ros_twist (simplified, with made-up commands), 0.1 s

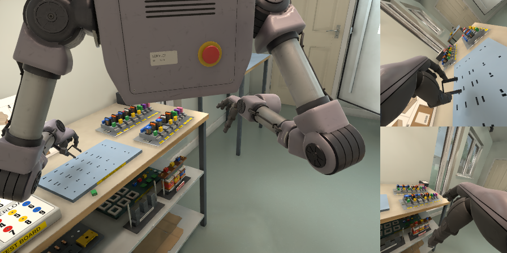R 316 -239 211, 45 38 -81, 89 -17 42, 96, tips 15 -12 123, 26 105 124, 5 106 125, -16 106 122, -40 102 103. L 464 345 97, 44 0 -90, -78 49 -39, 18, tips 14 -23 124, 22 -69 125, 5 -45 63, -12 -43 56, -28 -41 51. Base. Camera -604 120 655, 87 -22 -44, -26 -97 -3

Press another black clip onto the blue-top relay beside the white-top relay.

right_twist: {linear: {x: 0.000, y: 0.000, z: 0.000}, angular: {x: 0.00, y: 0.00, z: 0.00}}
right_gripper: {position: 0.096}
right_thumb: {thumb_x: 0.000, thumb_y: 0.000, thumb_z: 0.000}
right_index: {index_x: 0.000, index_y: 0.000, index_z: 0.000}
right_middle: {middle_x: 0.000, middle_y: 0.000, middle_z: 0.000}
right_ring: {ring_x: 0.000, ring_y: 0.000, ring_z: 0.000}
right_little: {little_x: 0.000, little_y: 0.000, little_z: 0.000}
left_twist: {linear: {x: 0.002, y: -0.177, z: 0.010}, angular: {x: 0.64, y: -0.60, z: -0.60}}
left_gripper: {position: 0.004}
left_thumb: {thumb_x: 0.000, thumb_y: 0.000, thumb_z: 0.000}
left_index: {index_x: 0.000, index_y: 0.000, index_z: 0.000}
left_middle: {middle_x: 0.000, middle_y: 0.000, middle_z: 0.000}
left_ring: {ring_x: 0.000, ring_y: 0.000, ring_z: 0.000}
left_little: {little_x: 0.000, little_y: 0.000, little_z: 0.000}
cmd_vel: {linear: {x: 0.000, y: 0.000}, angular: {z: 0.00}}
